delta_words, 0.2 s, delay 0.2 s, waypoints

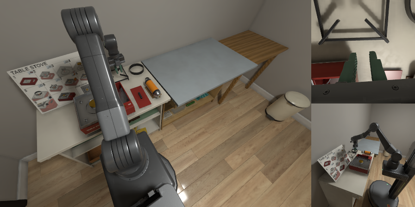R -274 612 743, 0 100 -1, 86 1 51, 21. Base. Camera 732, 0 81 59, 100 0 0

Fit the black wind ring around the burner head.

R right 36 down 25 away 94 tipaway 0 close 1 B500500500
